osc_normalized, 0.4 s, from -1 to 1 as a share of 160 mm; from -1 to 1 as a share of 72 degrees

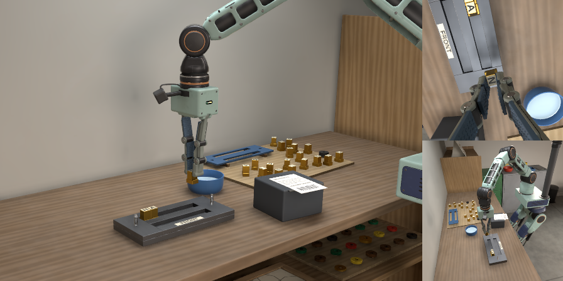R 480 376 911, -1 -1 -100, 100 6 -1, 14. Base. Camera -522 1166 1298, 74 -62 -25, -64 -77 2

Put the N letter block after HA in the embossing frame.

[-0.064, 0.476, -0.090, 0.000, -0.003, -0.037, 0.90, 0.000, 0.000, 0.000]
